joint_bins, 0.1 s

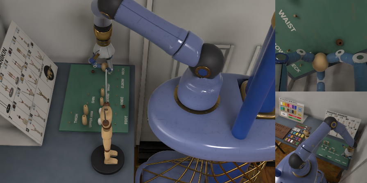R joints 18 64 -35 97 55 39 -25, 403 -333 28, -1 0 -100, 52 -85 0, 28, tips 0 -24 132, 19 11 132, -18 10 132. Torso joints 589. Base. Camera 315 808 1160, -4 -66 -75, -100 1 5

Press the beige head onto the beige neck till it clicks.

125 123 124 132 126 131 128 23 128 128 128 128 128 128 128 128 128 128 128 128 128
